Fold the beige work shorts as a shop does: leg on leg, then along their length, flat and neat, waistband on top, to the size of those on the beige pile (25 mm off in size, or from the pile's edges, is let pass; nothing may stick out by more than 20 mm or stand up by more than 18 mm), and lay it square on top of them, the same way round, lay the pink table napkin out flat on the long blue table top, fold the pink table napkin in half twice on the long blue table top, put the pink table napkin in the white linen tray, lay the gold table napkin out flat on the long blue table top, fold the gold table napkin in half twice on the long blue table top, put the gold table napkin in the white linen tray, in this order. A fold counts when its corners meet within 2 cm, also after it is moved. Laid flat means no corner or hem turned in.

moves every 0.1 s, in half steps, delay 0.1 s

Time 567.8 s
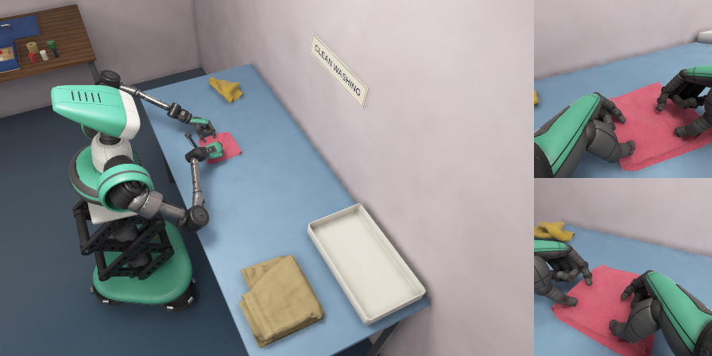C551 R440875601491585553588482544025t516519624i515574626m507543574r490540566l479540559e431847481 L431874623534585459410518462020t515478625i515428625m507456574r490459566l478461559e315809650

R507502488t496499500
R507502488
R505502488
R505500486t495499500 Lt494507501
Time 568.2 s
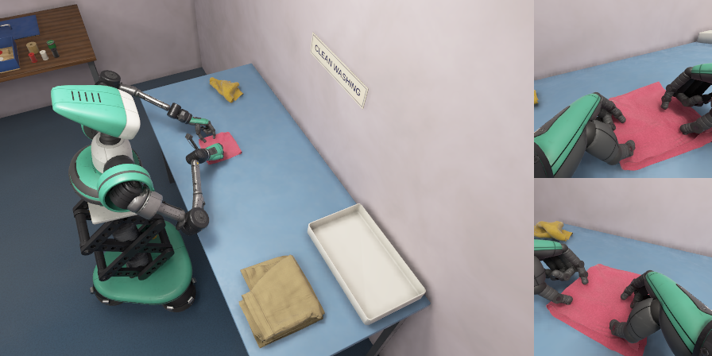C551 R441875599491585553588482544025t516519624i515574626m507543574r490540566l479540559e431847478 L431875623534585459410518461021t515478623i515428625m507456574r490459566l478461559e315809650

R505500486
R505502488 L496510502t494506501
R507502488
R507502488
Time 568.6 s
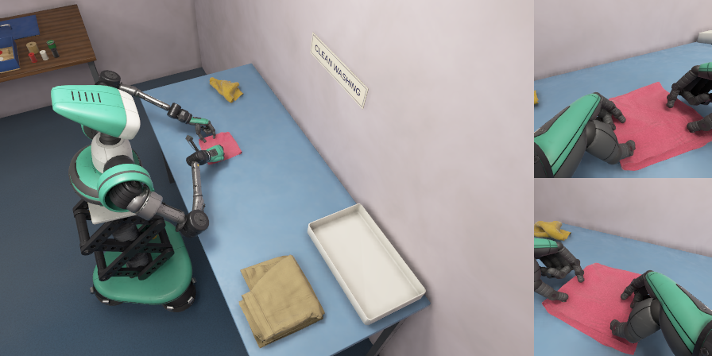C551 R441875596491585553588482544024t514520624i515574626m507543574r490540566l479540559e432847475 L431875623534585459410518462021t515478624i515428625m507456574r490459566l478461559e315809650

R507502488t497498500
R505502488
R505502488
R505502488
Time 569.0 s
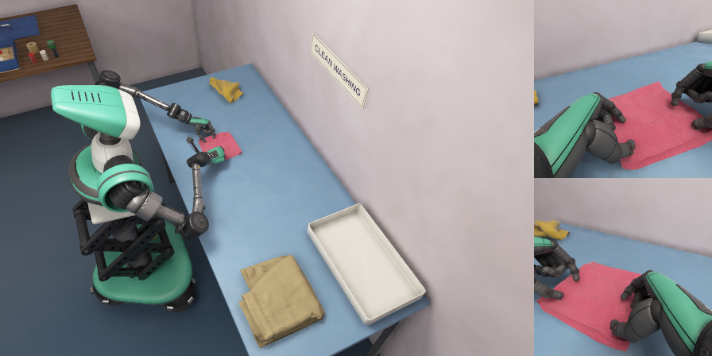C551 R443875593491585553588482544025t515520624i515574626m507543574r490540566l479540559e432846472 L431875623534585459410518462020t515477624i515428625m507456574r490459566l478461559e315809650

R507502488
R507502488
R503502492
Rt497498500
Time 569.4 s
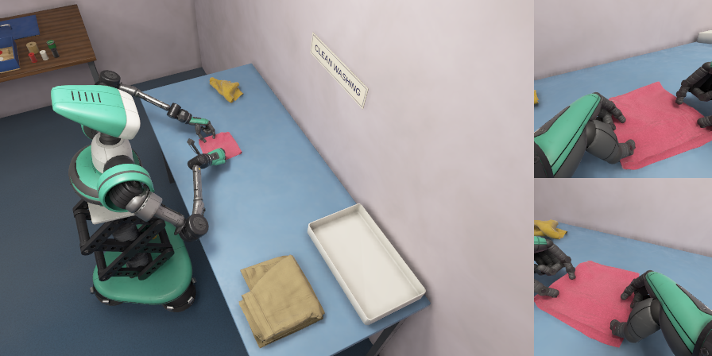C551 R444875590491585553588482544025t515520624i515574626m507543574r490540566l479540559e432846469 L431875623534585459409518462020t515477624i515428625m507456574r490459566l478461559e315809650

hold
Lt493507501
Rt497497500
R502500498
R504502496
R506502494
R504502494 L500508502
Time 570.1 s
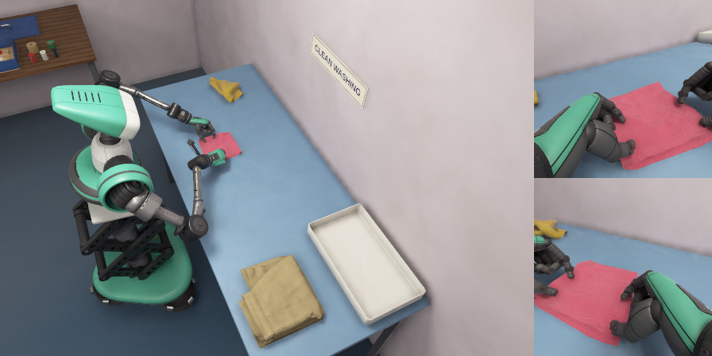C551 R444875590491585553588482544025t515519624i515574626m507543574r490540566l479540559e432846468 L431875623534585459409518462019t515477625i515428625m507456574r490459566l478461559e315809650

R504500494
R504500494 L498510502
Lt493507500
hold
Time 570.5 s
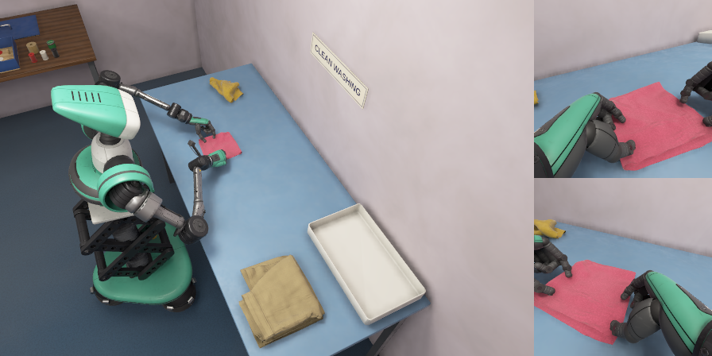C551 R445875588491585552588482544025t514519624i515574626m507543574r490540566l479540559e432845467 L431875623534585459409518462020t515478625i515428625m507456574r490459566l478461559e315809650

L498508502
Rt498499500
L498510502t494508500
Rt499499501
hold
Rt499499500 Lt494508500
R500496502 L498506502
R500488502 L498502502
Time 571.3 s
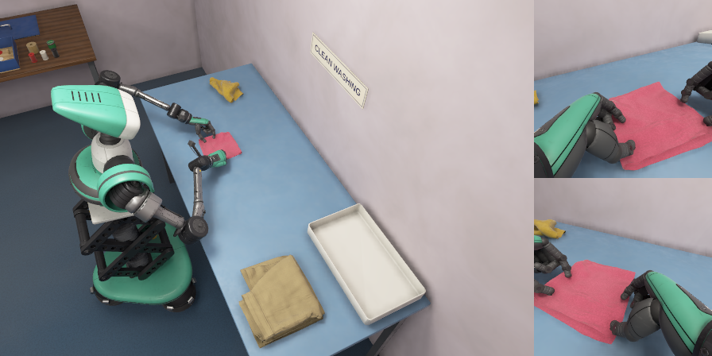C551 R445875588491585552588482544025t514519625i515574626m507543574r490540566l479540559e432845467 L431875623534585459410518462020t515477624i515428625m507456574r490459566l478461559e315809650

R500476500t500499500 L498490504
R500470500500498498500t501501500 L496478506
R500470500498496498500 L496468506502502502500t498502500
R500472500496492496500t501501500 L496462506504502502500t504495500
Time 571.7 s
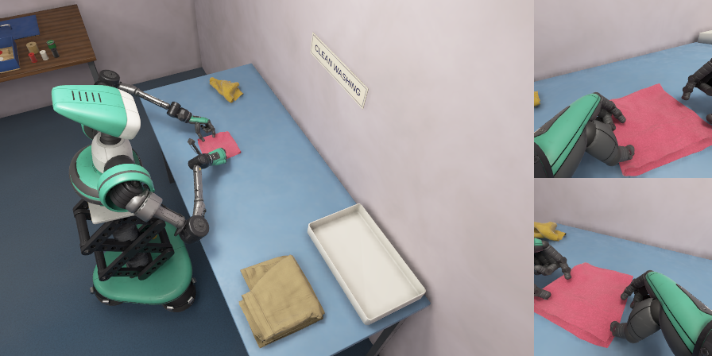C551 R445871588491585552588482544026t514518625i515574626m507543574r490540566l479540559e433844467 L431872624534585460409518462027t510484624i515428625m507456574r490459566l478461559e314808650

R500476502494486494500 L494466506508504503500t505494500
R500482504490478493500 L491472511510506507500t505494500
R500484506487476491500 L487472515513508509500t502497500
R501484508487476491500e523464509 L483468517513508509500
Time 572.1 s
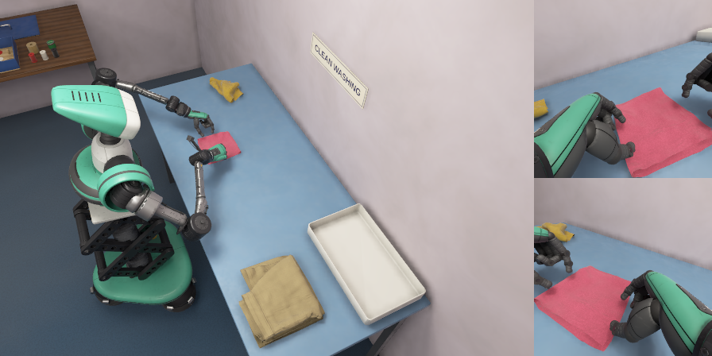C551 R445866588490588547582481554026t514519625i515574626m507543574r490540566l479540559e436840468 L429866626530588463408517465022t514479624i515428625m507456574r490459566l478461559e311805649

R499484508489476491500 L479466519512506507500
R501486508490478493500 L475468522510506507500
R501488508492480493500 L475470522510506507500
R501486508492482493500 L477468524510506507500
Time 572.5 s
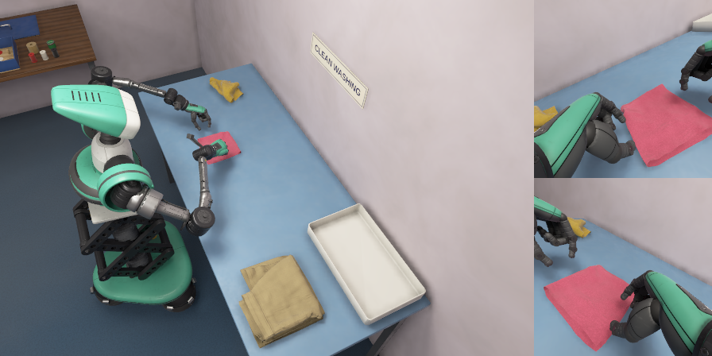C551 R445863590488592538571481568026t515519625i515574626m507543574r490540566l479540559e440833470 L425859630523593470405515471021t515478624i515428625m507456574r490459566l478461559e308802648

R501488508492484495500 L477470524508504505500
R501488508492484495500 L475468524508504505500
R499488508492484495500 L475470524508504505500
R501488508494484494500 L475470524508506505500
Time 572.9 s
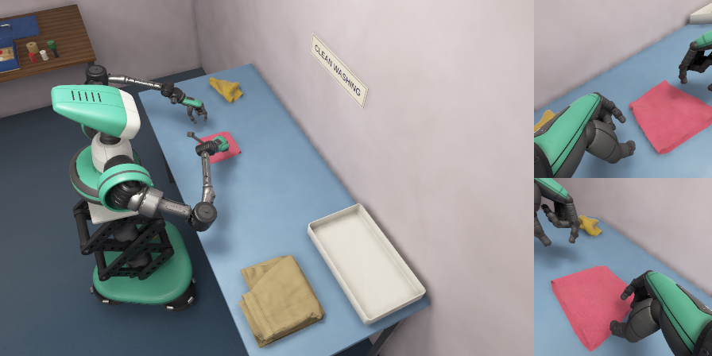C551 R445860591488595530560483578026t515519625i515574626m507543574r490540566l479540559e442829473 L419853635518595476404512475021t515478624i515428625m507456574r490459566l478461559e303800647

R501488508494484494500 L475470524508504505500
R500488506494486494500 L475470524508504505500
R498490506494488494500 L477474522506504506500
R498492506494488494500 L481476519506504504500
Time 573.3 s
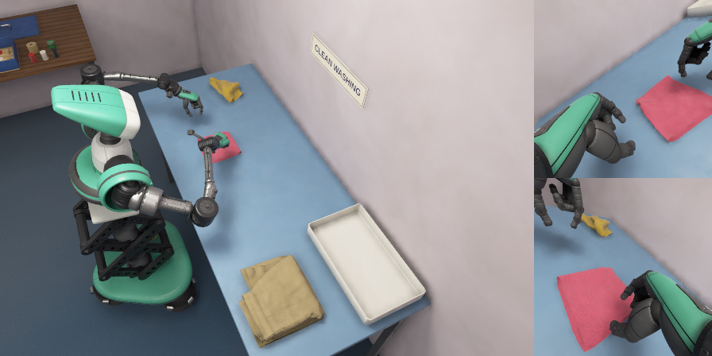C551 R445858592489596524551484585026t515519625i515574626m507543574r490540566l479540559e444826475 L414847640514597481403510479021t515478624i515428625m507456574r490459566l478461559e299798645

R500494504496492496500 L487482515504502504500
R500496502498494498500 L491488509
L496494502502500502500
R500498500 L498496500
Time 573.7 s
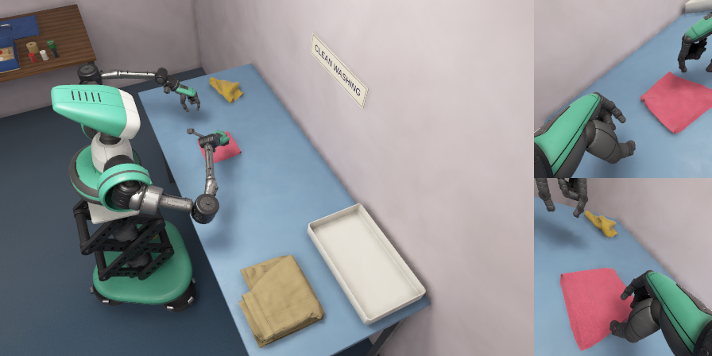C551 R445857593491597520545486588026t515519625i515574626m507543574r490540566l479540559e445824477 L411843644511598484402508481021t515478624i515428625m507456574r490459566l478461559e297797644

hold
L500500500
hold
hold
R500500500
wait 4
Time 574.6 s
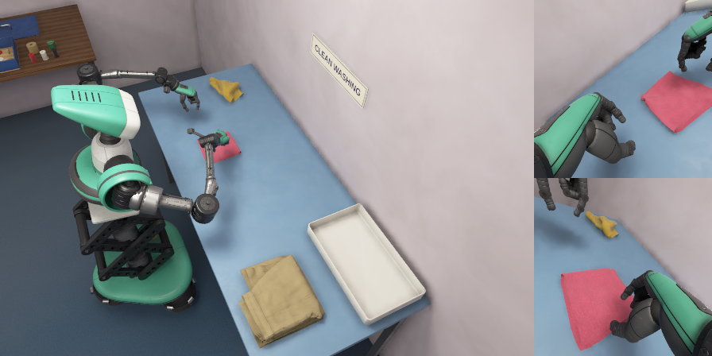C551 R445857593490597520544486589026t515519625i515574626m507543574r490540566l479540559e445824477 L411843644511598485402508481021t515478624i515428625m507456574r490459566l478461559e297797644

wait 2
R498500506498496498500 L498498504500502500500
R497502514498492498500t500501500 L497496510
R496504524498488498500 L497494518500504498500
R494504532496484496500i500499500 L495492522500506498500
R493504541496478494500e501486544 L494490528500508498500
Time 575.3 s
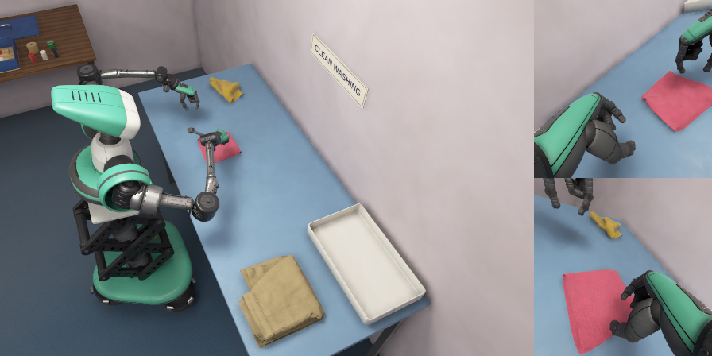C551 R445857596490598518539487591025t515519625i515574626m507543574r490540566l479540559e445823481 L410842646511598485402509483021t515478624i515428625m507456574r490459566l478461559e297797644

R491506545496474494500t500501500e499486548 L492490531500508498500
R491508545496474494500e495490550 L494490530500508498500
R491506545496474494500i500499500e493492551 L494490530500508498500
R493506543496474494500 L494490530500508498500
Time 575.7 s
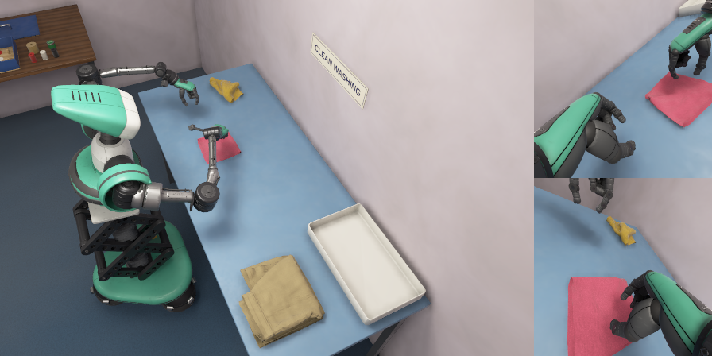C551 R443859605491599513523489597024t515520625i515574626m507543574r490540566l479540559e444821491 L409840652512598484401510489021t515478624i515428625m507456574r490459566l478461559e297797644

R493508541496474494500t500501500 L494492528500508498500
R492506539496474494500 L496490526500508498500
R492506535496474494500i500499500 L495492522500508498500
R492508533496474494500t500501500 L495492520500508498500
